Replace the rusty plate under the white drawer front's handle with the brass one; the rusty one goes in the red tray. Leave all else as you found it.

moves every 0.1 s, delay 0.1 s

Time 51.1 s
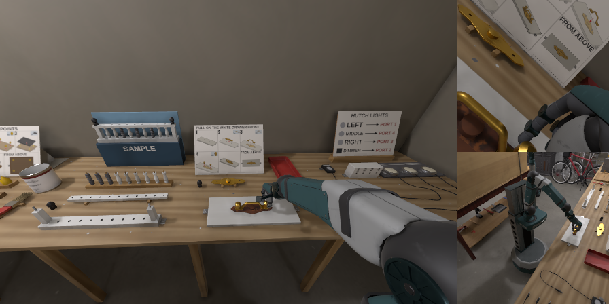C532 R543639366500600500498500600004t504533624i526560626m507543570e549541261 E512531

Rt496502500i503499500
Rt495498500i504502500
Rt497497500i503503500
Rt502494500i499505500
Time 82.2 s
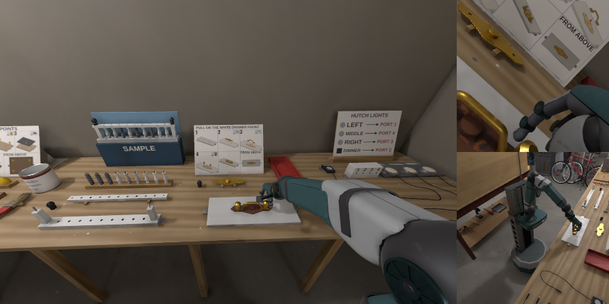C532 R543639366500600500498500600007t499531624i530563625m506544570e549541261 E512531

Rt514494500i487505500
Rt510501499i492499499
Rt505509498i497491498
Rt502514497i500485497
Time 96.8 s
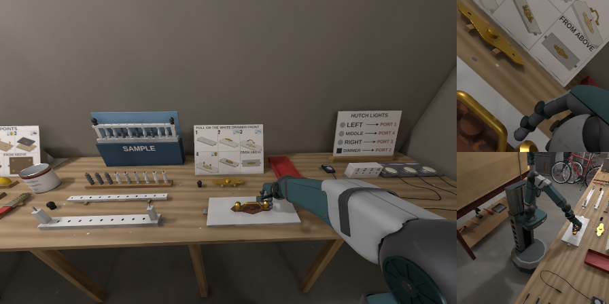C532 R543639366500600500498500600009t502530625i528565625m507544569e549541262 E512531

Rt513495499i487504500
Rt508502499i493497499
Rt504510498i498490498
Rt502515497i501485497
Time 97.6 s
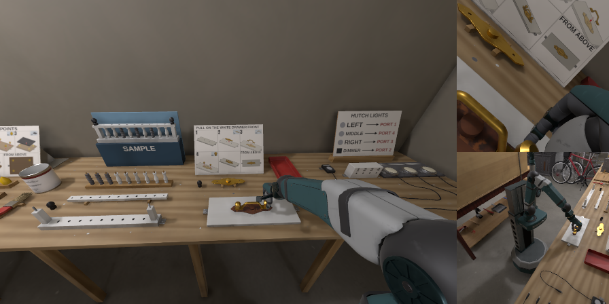C532 R543639366500600500498500600011t512528625i517564625m507544569e549541262 E512531

Rt497516497i504487496
Rt497517497i504487496
Rt499517497i503486496
Rt501517498
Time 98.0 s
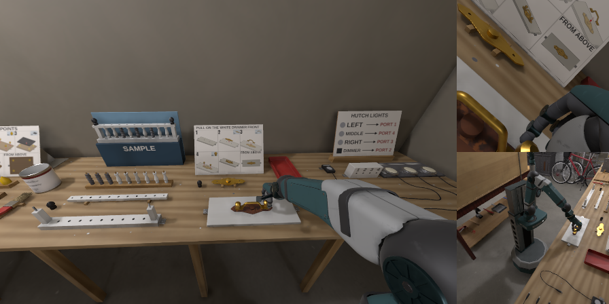C532 R543639366500600500498500600006t504532625i524561625m507544569e549541262 E512531

Ri500486497
Rt498503500i504499500
Rt496500500i505501500
Rt496498500i504503500
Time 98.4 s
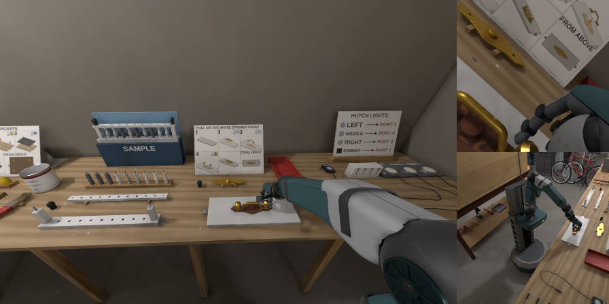C532 R543639366500600500498500600003t500534625i529559625m507544569e549541262 E512531

Rt500496500i500505500
Rt507493500i494507500
Rt513492500i487508500
Rt514493500i486506500
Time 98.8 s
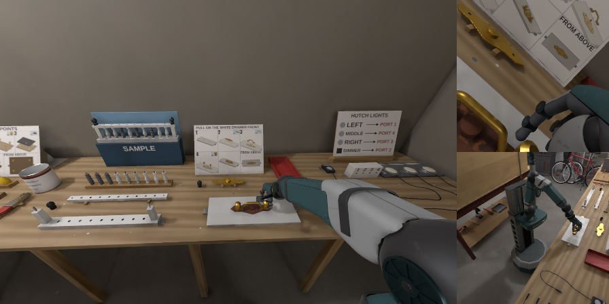C532 R543639366500600500498500600012t505528625i525567625m507544569e549541262 E512531

Rt510499499i490500499
Rt506507498i497492498
Rt503514497i501486497
Rt499514497i502486497
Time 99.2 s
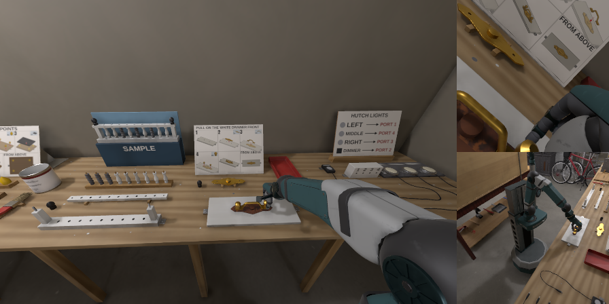C532 R543639366500600500498500600011t514528624i516565624m507544569e549541262 E512531

hold
Rt498513497i502488497
Rt499514497i503488497
Rt499514497i504488497
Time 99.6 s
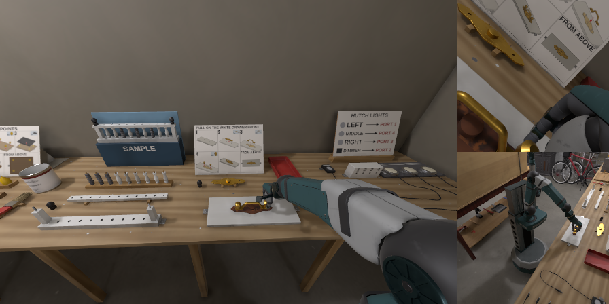C532 R543639366500600500498500600010t511529624i517564625m507544569e549541262 E512531

Rt499515497i504487496
Rt499516497i503487496
Ri502487496
Rt502516498i501487497
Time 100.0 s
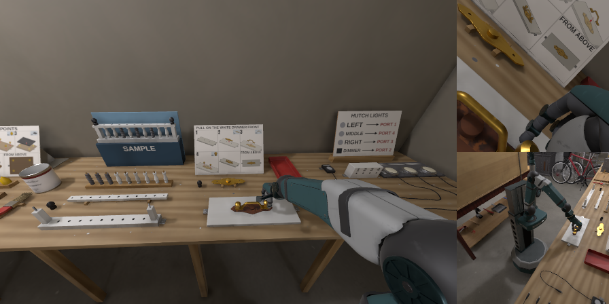C532 R543639366500600500498500600007t505531624i524562625m507544569e549541262 E512531

Rt498502500i503499500
Rt497500500i503501500
Rt497498500i504504500
Rt499497500i502504500
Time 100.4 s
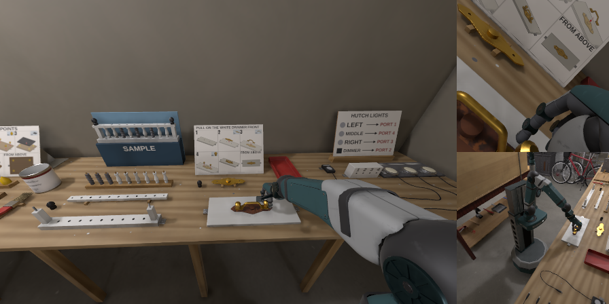C532 R543639366500600500498500600007t501531624i528562625m507544569e549541262 E512531

Rt504495500i497506500
Rt509494500i490506500
Rt512495500i487505500
Rt510498500i490501500
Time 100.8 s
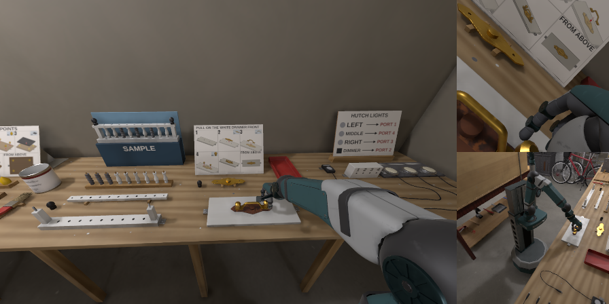C532 R543639366500600500498500600016t509526625i520569625m507544569e549541262 E512531

Rt506505499i495494499
Rt503512498i499488498
Rt502515497i501485497
Rt499513497i502487497
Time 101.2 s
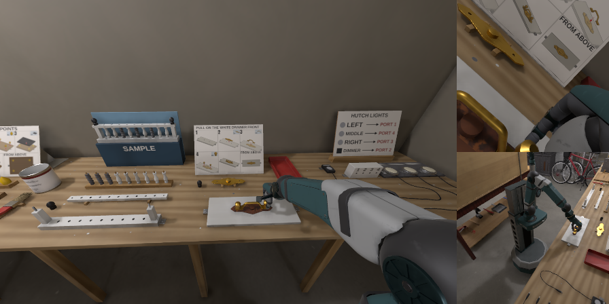C532 R543639366500600500498500600011t514529624i515565625m507544569e549541262 E512531

hold
hold
Rt499513497i502488497
Ri503488497
